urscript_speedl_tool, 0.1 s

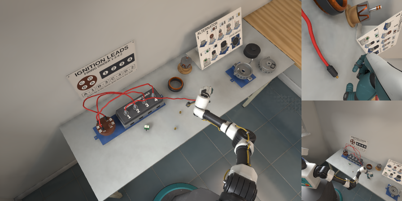R 383 1315 652, 56 82 6, -11 0 99, 18, tips 17 24 107, 17 70 108, 7 44 74, -10 40 66, -22 39 59. Base. Camera 1374, -1 90 43, 100 1 0

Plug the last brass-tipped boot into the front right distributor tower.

speedl(in_tool([0.074, 0.007, 0.046, 0.00, 0.00, 0.00]), a=5)
rq_move(207)
set_thumb([0.000, 0.000, 0.000])
set_index([0.000, 0.000, 0.000])
set_middle([0.000, 0.000, 0.000])
set_ring([0.000, 0.000, 0.000])
set_little([0.000, 0.000, 0.000])
set_base([0.000, 0.000, 0.00])
